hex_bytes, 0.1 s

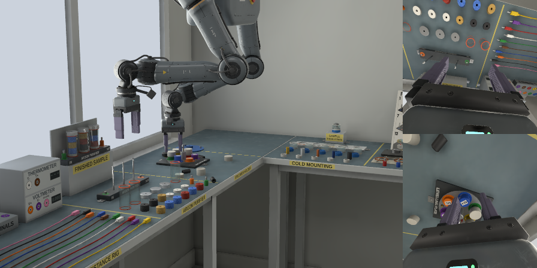R -123 584 2664, 0 100 0, -100 0 -9, 47. L -251 416 2157, 0 100 0, -42 0 -91, 94. Base. Camera 662, 0 19 98, 100 1 0

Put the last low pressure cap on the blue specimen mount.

9147F1830800800800802800800800800800800000800800800
